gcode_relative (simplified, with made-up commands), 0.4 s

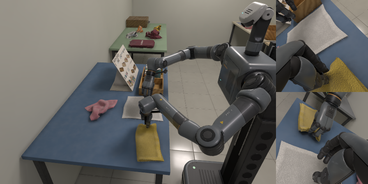R 539 -133 126, -1 0 -100, 33 94 0, 29, tips 17 24 123, 26 70 124, 6 70 125, -13 40 66. L 535 52 40, -1 11 -99, -12 99 11, 1, tips 15 -34 124, 24 -52 125, 6 -52 125, -13 -42 57. Base. Camera 500 901 789, 9 -85 -52, -99 -11 -1

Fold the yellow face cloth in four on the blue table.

T1 G91 G1 X0.0 Y0.0 Z0.0 A0.0 B0.0 C0.0 S29.4
T2 G91 G1 X-1.2 Y10.6 Z26.4 A-7.5 B-1.1 C0.1 S0.0
